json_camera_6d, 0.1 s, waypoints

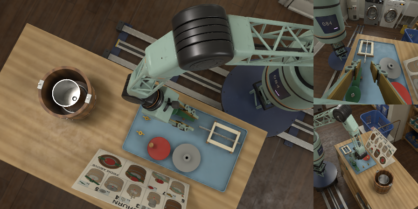R 137 70 1408, 61 36 70, -39 91 -13, 40. Base. Camera 1506, 1 -14 -99
{"arm": {"position": [0.137, 0.070, 1.408], "rotation": [0.688, 0.188, -0.701, -0.386, 0.913, -0.135], "gripper": 0.040}, "base": [0.000, 0.000, 0.000]}

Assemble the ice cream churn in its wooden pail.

{"arm": {"position": [0.161, 0.081, 1.436], "rotation": [0.662, 0.184, -0.726, -0.394, 0.910, -0.129], "gripper": 0.040}, "base": [0.000, 0.000, 0.000]}
